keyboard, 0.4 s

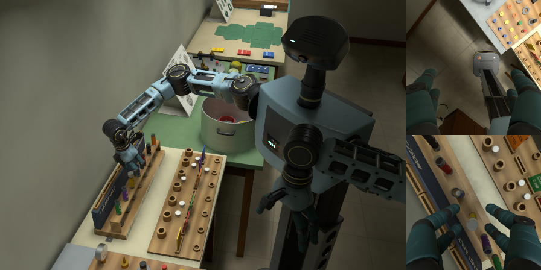R -253 999 1147, 18 96 23, 78 0 -63, 39, tips 19 -28 131, 19 27 131, -19 27 131, -19 -28 131. L 201 664 577, 0 100 0, -59 0 81, 112, tips 19 66 131, 19 -66 131, -19 -66 131, -19 66 131. Base. Camera 1189, 1 59 81, 100 -2 0

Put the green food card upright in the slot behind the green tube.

R> d72 f6 s23 k5 q9 j2 z3
